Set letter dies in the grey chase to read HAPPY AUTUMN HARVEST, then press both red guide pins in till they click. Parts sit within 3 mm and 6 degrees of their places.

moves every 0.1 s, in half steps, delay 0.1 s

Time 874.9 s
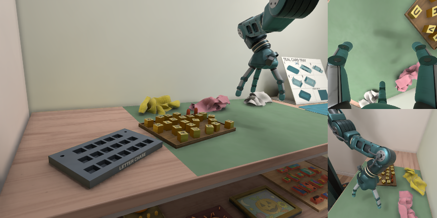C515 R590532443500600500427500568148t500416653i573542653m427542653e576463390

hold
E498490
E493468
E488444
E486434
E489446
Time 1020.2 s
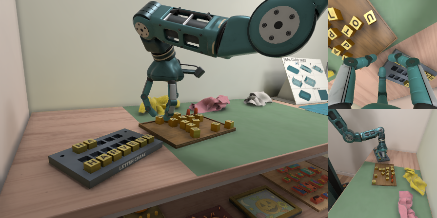C515 R503541394499600500442499418033t500476652i521512653m479512652e547488341

R559498589501496499500
R558500588501496499500
R558504588501496499500
R556510586501496499500
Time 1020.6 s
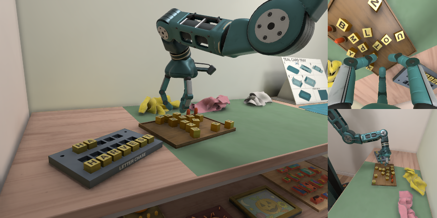C515 R515541412500600499445499417033t500476652i521512653m479512652e550487348

R554516581501496499500
R545520567
R533526548500498500500
R518526529
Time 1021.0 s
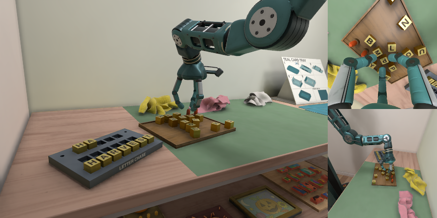C515 R525544427500600499447500415033t500476652i521512653m479512652e552485357

R508522512
R503514503503500500500
R500508500
R500504500
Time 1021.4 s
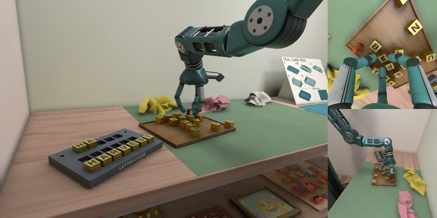C515 R527548430500600500447500415033t500476652i521512653m479512652e553483360

hold
hold
hold
R499506499
R500512497
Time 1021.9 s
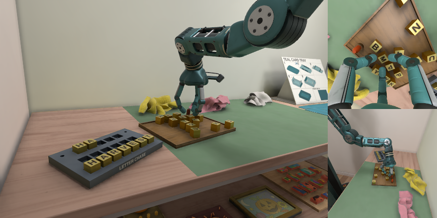C515 R527549430500600500447500415033t500476652i521512653m479512652e553483360

R499518499
R500518500
R500514500
R500510500
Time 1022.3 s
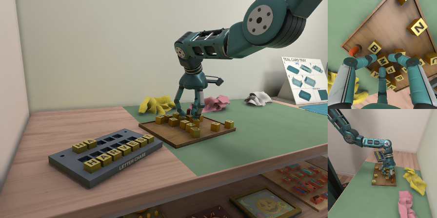C515 R527552430500600500447500415033t500476652i521512653m479512652e552483360

R500506500
R500504497
hold
Rt500502500i498499500m502499500
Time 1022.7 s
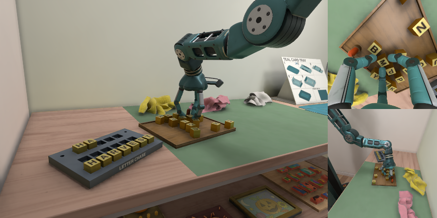C515 R527553430500600500447500415032t500476652i521512652m479512652e552483360

Rt500504500i496498500m504498500
Rt500504500
Rt500504500i497498500m504498500
Rt500499500i496498500m499500500
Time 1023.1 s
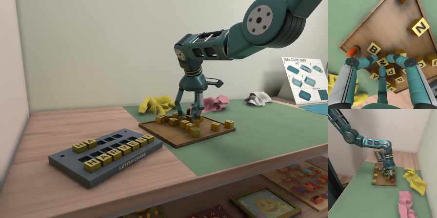C515 R527553430500600500447500415025t500479652i517510652m481511652e552483360

Rt500499500
Rt500503499i497499499m504498499
Rt500507497i494497496m509495496
Rt500507497i494497496
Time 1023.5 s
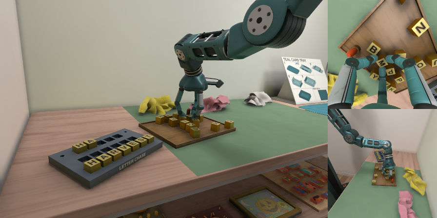C515 R527553430500600500447500415023t500479652i515509652m481511653e552483360

hold
Rt500506498
Rm508496497
hold
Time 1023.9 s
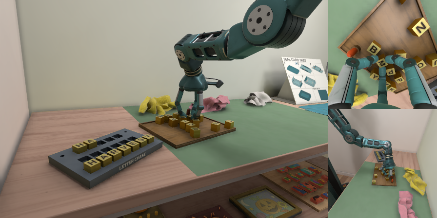C515 R527554430500600500447500415021t500480652i514508651m482510652e552483360

R500496500i494497497m509495496
R500480500t500507497
R500462500
R495448494500510500500
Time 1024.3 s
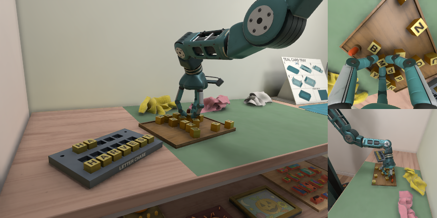C515 R527551430500600500447500415021t500480652i514508651m482510652e552483360

R488444487503520500500i494496497m510495495
R483454481506530503500t500508497i493496497m511494495
R479472476507536505500
R477482472508540506500
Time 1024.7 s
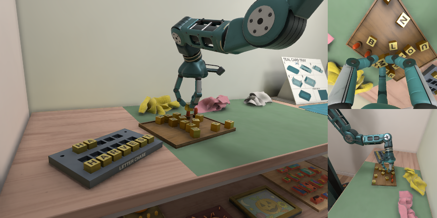C515 R524541427499600503434501425021t500480652i514508651m483510652e552484358

R476486470508540509500m511494495
R476490470509538510500
R477492472508538512500
R477494472508538512500
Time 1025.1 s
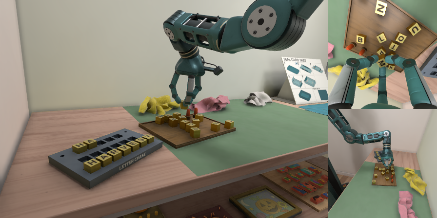C515 R519539421494599511416501446021t500480652i514508651m483510652e550485355

R475494472508536515500
R475496472508536517500
R477496472509534519500
R480498472509534519500
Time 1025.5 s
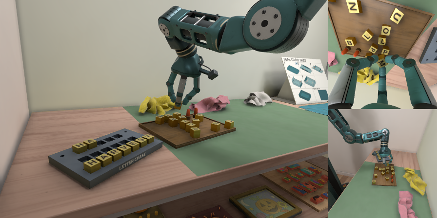C515 R514538416487597519405493470021t500480652i514508651m483510652e549486352

R477498472507534520500
R477498472506532524500
R479498473507530526500
R480500475504530526500
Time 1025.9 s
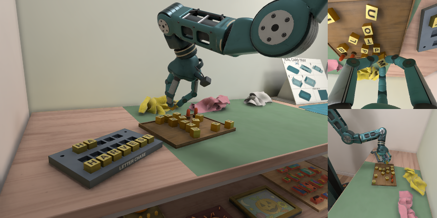C515 R509537410478593529403479492021t500480652i514508651m483510652e551488347

R479500473503530527500
R479500473501530528500
R479500473500530527500
R479500473496530528500
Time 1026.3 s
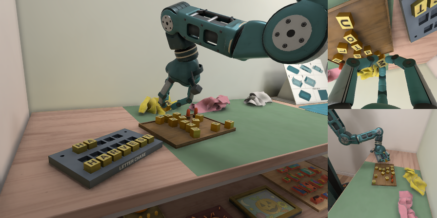C515 R504537405468587537409461512021t500480652i514508651m483510652e555490342

R476500473492530526500
R476500473489528526500
R475498472487528525500
R476500470485528525500
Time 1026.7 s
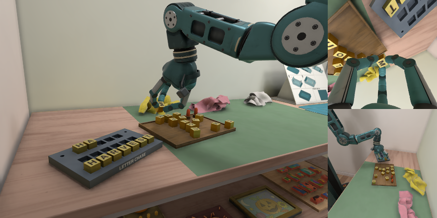C515 R499537399460582540422446533021t500480652i514508651m483510652e557492339

R476500470482528522500t500509496i494496497m512495495
R476500473481530520500i494496497m512495495
R475500472478530520500i494496497m512495494
R475502472476528519500i494496497m512495494
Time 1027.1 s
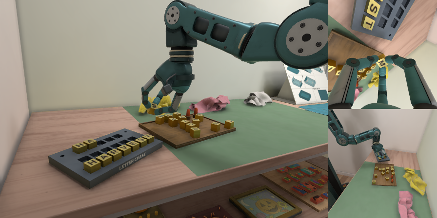C515 R494537393456581539441441555021t500480652i514508651m483510652e558492338

R476502473475528514500i494496497m512495494
R474502475475528511500i494496497m512495494
R474502475473530509500i494496497m512495495
R476502473471530504500i494496497m512495495
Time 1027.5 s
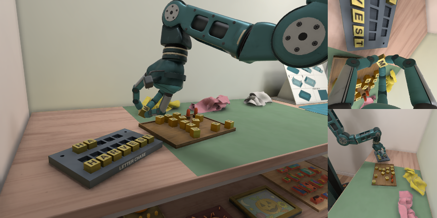C515 R489538388455583534460448575021t500480652i514508651m483510652e557492339

R476502476470528500500i494496497m512495494
R477504478472528496500i494496497m512495494
R478504479472528493500i494496497m512495494
R478504479472526487500i494496497m512495494
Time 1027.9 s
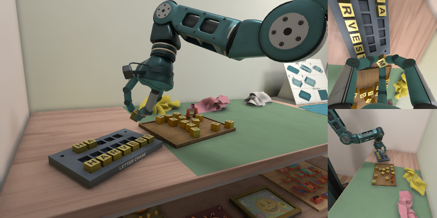C515 R484539382463589525477465591021t500480652i514508651m483510652e553490342

R480506481474524483500i494496497m512495494
R481508482476524479500i494496497m512495494
R481508485477524478500m512495494
R482508486479522476500m512495494
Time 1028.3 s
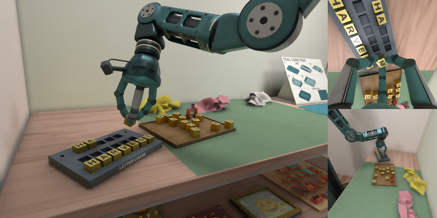C515 R480541378478597513491485598021t500480652i514508651m483510652e545486347

R485510489480522475500m512495494
R488512489484518479500m512495495
R489514491488516484500m512495495
R493518493493510490500m512495495
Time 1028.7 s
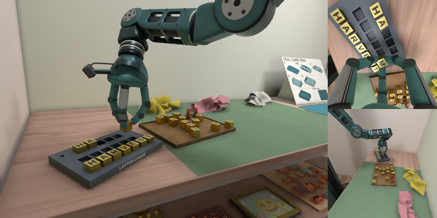C515 R478543375496600502504498600021t500480652i514508651m483510652e535479353

R496516496497504494500m512495494
R499512499m512495494
R500506500500500500500m512495494
Rm512495495
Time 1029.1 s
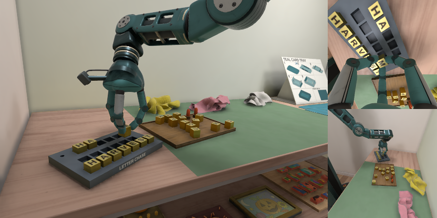C515 R477546374500600500508500600021t500480652i514508651m483510652e531476354

Rm512496495
Rm512496495
R500500500m512495495
Rm512496495
R500506500i494496498m512496495
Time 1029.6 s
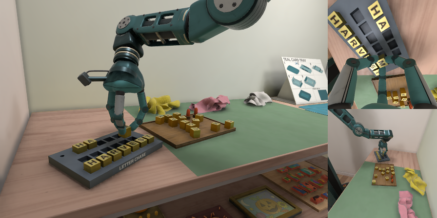C515 R477547374500600500508500600021t500480652i514508651m483510652e531476354

R499510501497500500500m512496494
R500514500i494496497m512496494
R501514501i494496497m512496495
R500514500i494496497m512496495
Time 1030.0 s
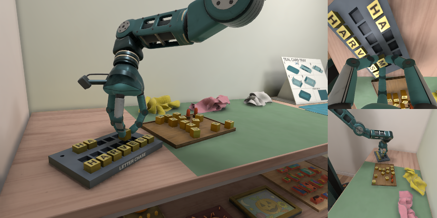C515 R477549374500600499508501600021t500480652i514508652m483510652e530475355

R500510500i494496497m512496495
R500508500i494496497m512496495
R500508500i494496497m512496495
R500510500i494496497m512496495
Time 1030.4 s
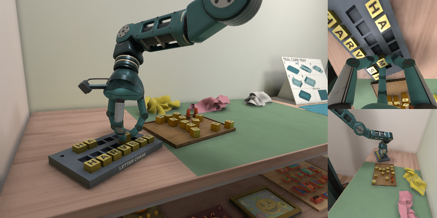C515 R477551375500600499508501600021t500480652i514508652m483510652e530474356

R500510500i494496497m512496495
R500508500i494496497m512496495
R500506500i494496497m512496495
Ri494496497m512496495
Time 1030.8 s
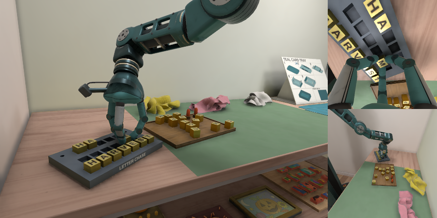C515 R477553375500600499508501600021t500480652i514508652m483510652e529473357

Ri494496497m512496495
Ri494496497m512496495
Ri494496497m512496495
Rt500507497i495497497m509497496
Rt500502499i498499499m503499499
Rt500499500i501500500m499500500
Rt500499500i501501500m499501500
Rt500498500i502501500m498501500
hold
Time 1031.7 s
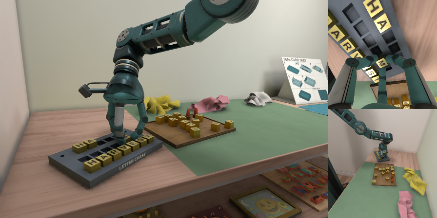C515 R477554375500600499508501600025t500478652i516509652m480511652e529473357

R500498500
R500484500i501501500
R501468501500502500500t500498500i505503500m498501500
R511456512500512500500t500497500i506503500
R521454524500522500500m498501500
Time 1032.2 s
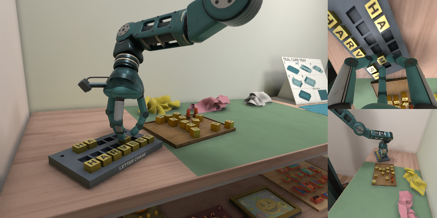C515 R477549375500600499509501600029t500477652i518511652m479512652e530474356

R534462537500530500500i503502501
R540472545500534500500t500499500
R543484550500538500500
R544490552500538500500
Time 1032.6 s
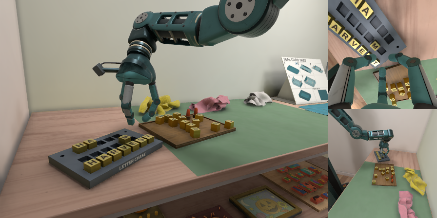C515 R484542383499600499531501595035t500474652i523513652m478513652e538479356

R545492553501538499500
R544494552501538499500
R543496553500538500500
R544500552500538500500
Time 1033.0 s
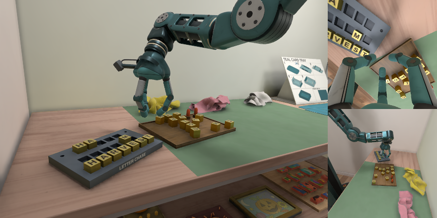C515 R493540394499600500555501583035t500474652i523513653m478513652e545482358

R545500553501538499500
R545500553501538499500
R544500552500538500500
R544500552500538500500
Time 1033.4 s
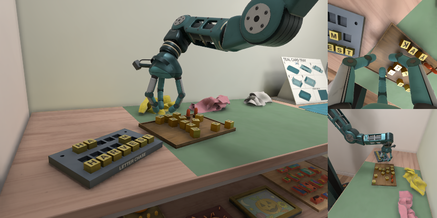C515 R502540405499600499576501565035t500474652i523513653m478513652e551483360

R544500552501538499500
R543502553501538499500
R543504550501536499500
R540504547501534499500
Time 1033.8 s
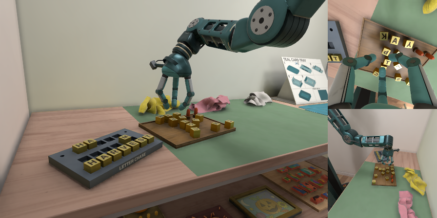C515 R511541415500600500591501542035t500474652i523513653m478513652e556483363

R533504540500528500500
R527502533500520500500
R519504524500512500500
R512506513501506499500
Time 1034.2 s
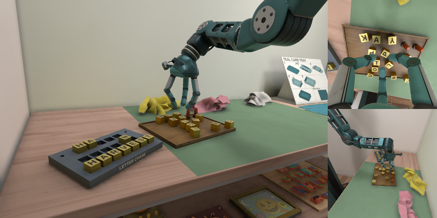C515 R518541423500600499597500525035t500474652i523513653m478513652e559482366

R507504507
R503504503
hold
hold
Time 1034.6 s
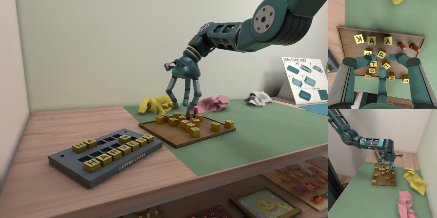C515 R519542425500600500597500523035t500474652i523513653m478513652e559481367

hold
R500504500
R500516500e501518499
R500530500e501532499
R500534500e501538499
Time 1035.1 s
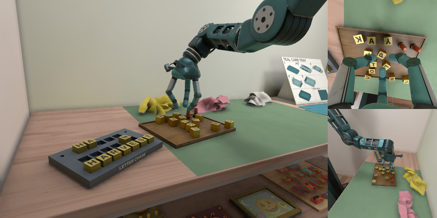C515 R519544425500600500597500523035t500474652i523513653m478513652e559482367

R500522500e500526500
hold
hold
hold
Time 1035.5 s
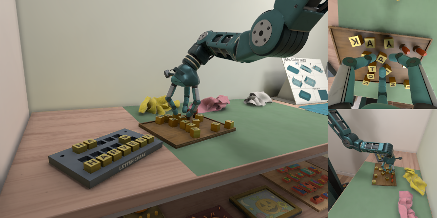C515 R519549425500600500597500523035t500474652i523513653m478513652e559488367

hold
hold
R500490500500506500500
R499480499499510501500
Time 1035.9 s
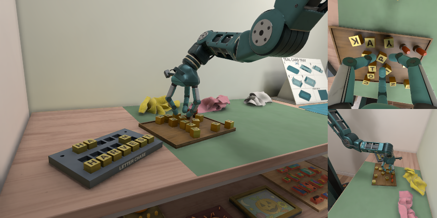C515 R519548425500600500597500523035t500474652i523513653m478513652e559488367

R500486497499512501500
R500502497500512500500
R500512497
R499514499
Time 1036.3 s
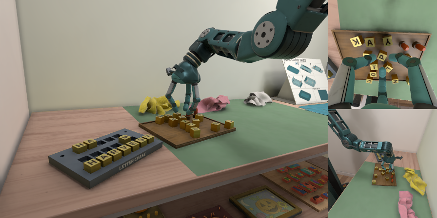C515 R519547424500600500599500515035t500474652i523513653m478513652e560489366

R500512500
hold
hold
R500500500
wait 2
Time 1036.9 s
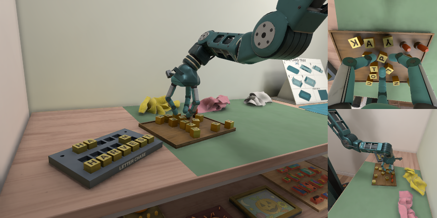C515 R519549424500600500599500515035t500474652i523513653m478513652e560489365

R500508500
R500514500
R500518500
R500516500
R500514500
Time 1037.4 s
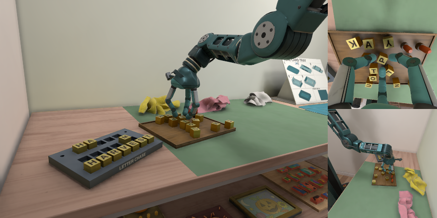C515 R519551424500600500599500515035t500474652i523513653m478513652e560489365

R499510501501498501500
R500506500501486501500
R500502500500474500500
R500500500500468500500
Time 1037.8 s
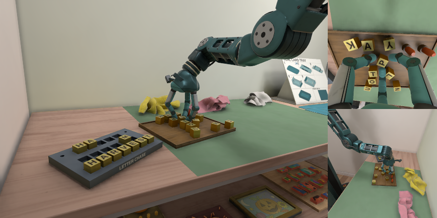C515 R519554424499600500598500518035t500474652i523513653m478513652e560488366

R499500499500466500500
R500500500500464500500
R500500500499464499500
R500500500499464499500
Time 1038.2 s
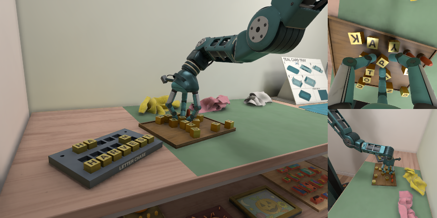C515 R519553424499600500591500541035t500474652i523513653m478513652e558485370

R500500500500464500500
R501500499500466500500m499501501
R500500500500468500500
R500500500500480500500
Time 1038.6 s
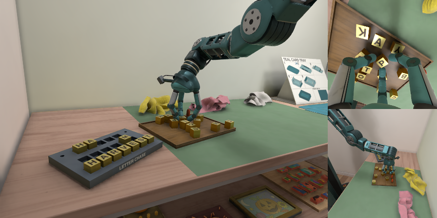C515 R519553424500600500578500563035t500474652i523513653m478513652e556481375

R500500500500492500500
hold
Rt500502501i497498500m503498500
Rt500504501i495497500m505497500
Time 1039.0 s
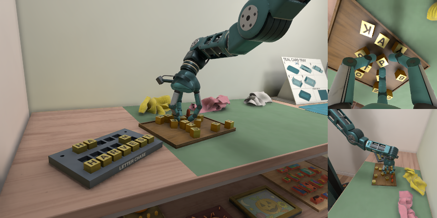C515 R519553424500600500571500570035t500474652i523513653m477513653e555479377

Rt500505500
Rt500506500i495497500m505497500
Rt500506500i495497500m505497500
Rt500501500i495497500m501499500
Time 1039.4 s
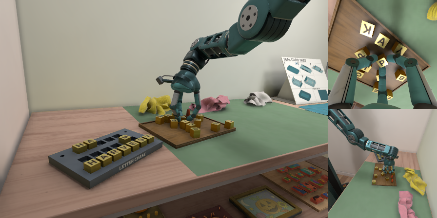C515 R519554424500600500572500570026t500478653i518510653m481511653e555479377

Rt500503498i498499499m503498498
Rt500506497i495497497m508496496
Rt500510496i491495495m512493494
Rt500509497i492496496m510494495
Rt500508497
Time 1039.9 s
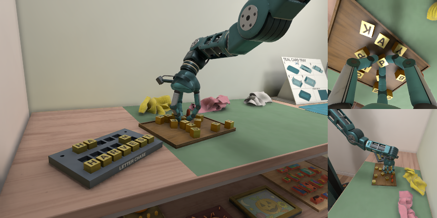C515 R519554424500600500572500570022t500480653i515509652m482510653e555479377

hold
hold
R500482500
R499464499
